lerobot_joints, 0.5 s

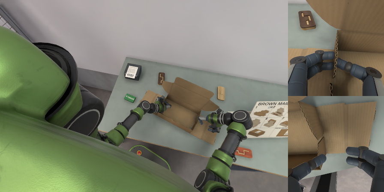R joints 6 6 90 44 -103 92, 477 -177 93, -9 7 -99, 2 -100 -7, 39, tips 0 -28 129, 12 28 130, -12 28 131. L joints -3 -12 84 72 -42 27, 529 126 37, 81 -4 -58, -2 -100 4, 0, tips 0 4 126, 12 -10 132, -12 -10 128. Torso joints 739. Base. Camera 84 34 926, 39 25 -89, 53 -85 0
{"right_j1.pos": 5.7, "right_j2.pos": 5.9, "right_j3.pos": 90.0, "right_j4.pos": 44.4, "right_j5.pos": -102.9, "right_j6.pos": 92.4, "right_grip.pos": 31, "right_thumb_x.pos": 0.0, "right_thumb_y.pos": -28.3, "right_thumb_z.pos": 128.9, "right_index_x.pos": 11.5, "right_index_y.pos": 27.8, "right_index_z.pos": 130.3, "right_middle_x.pos": -11.5, "right_middle_y.pos": 27.8, "right_middle_z.pos": 130.7, "left_j1.pos": -3.4, "left_j2.pos": -12.4, "left_j3.pos": 84.3, "left_j4.pos": 72.5, "left_j5.pos": -41.6, "left_j6.pos": 26.9, "left_grip.pos": 0, "left_thumb_x.pos": 0.0, "left_thumb_y.pos": 4.5, "left_thumb_z.pos": 126.3, "left_index_x.pos": 11.5, "left_index_y.pos": -9.5, "left_index_z.pos": 131.5, "left_middle_x.pos": -11.5, "left_middle_y.pos": -10.5, "left_middle_z.pos": 128.5, "t1.pos": 739.3, "forward.pos": 0.0, "left.pos": 0.0, "turn_left.pos": 0.0}

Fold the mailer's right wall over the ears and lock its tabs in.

{"right_j1.pos": 19.7, "right_j2.pos": 10.8, "right_j3.pos": 72.3, "right_j4.pos": 43.1, "right_j5.pos": -100.2, "right_j6.pos": 69.8, "right_grip.pos": 31, "right_thumb_x.pos": 0.0, "right_thumb_y.pos": -28.3, "right_thumb_z.pos": 128.9, "right_index_x.pos": 11.5, "right_index_y.pos": 27.9, "right_index_z.pos": 130.3, "right_middle_x.pos": -11.5, "right_middle_y.pos": 28.1, "right_middle_z.pos": 130.8, "left_j1.pos": -3.3, "left_j2.pos": -12.2, "left_j3.pos": 81.5, "left_j4.pos": 77.9, "left_j5.pos": -41.0, "left_j6.pos": 20.0, "left_grip.pos": 0, "left_thumb_x.pos": 0.0, "left_thumb_y.pos": -11.1, "left_thumb_z.pos": 114.8, "left_index_x.pos": 11.5, "left_index_y.pos": 7.4, "left_index_z.pos": 120.6, "left_middle_x.pos": -11.5, "left_middle_y.pos": 5.4, "left_middle_z.pos": 120.6, "t1.pos": 738.6, "forward.pos": -0.1, "left.pos": 0.0, "turn_left.pos": 0.0}
